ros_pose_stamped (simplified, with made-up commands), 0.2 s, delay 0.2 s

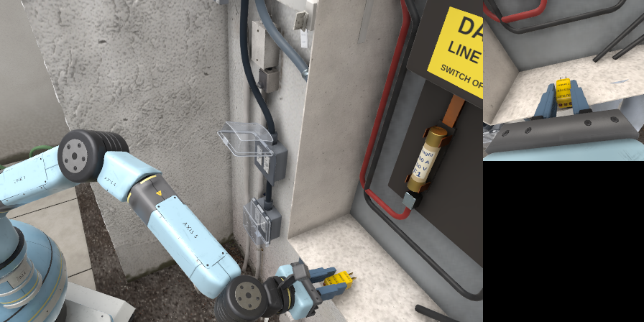R 1144 75 1059, 72 63 -28, 66 -75 0, 29. Camera 1093 -384 1748, -24 72 -65, 95 32 0
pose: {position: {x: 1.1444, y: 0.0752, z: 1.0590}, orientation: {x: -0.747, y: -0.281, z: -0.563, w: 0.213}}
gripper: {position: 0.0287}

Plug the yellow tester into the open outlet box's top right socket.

pose: {position: {x: 1.1437, y: 0.0755, z: 1.0712}, orientation: {x: -0.747, y: -0.281, z: -0.564, w: 0.213}}
gripper: {position: 0.0010}
